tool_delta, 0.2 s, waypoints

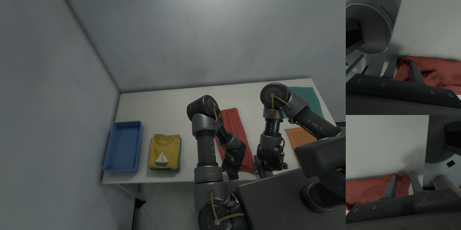R 296 1058 316, -14 98 12, 10 14 -99, 34. L 163 1058 312, 10 98 15, -14 -14 98, 34. Base. Camera 1074, -12 83 55, 99 14 0

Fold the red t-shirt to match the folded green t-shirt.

R500501502500500500501 L500500501500500500501 B500500500
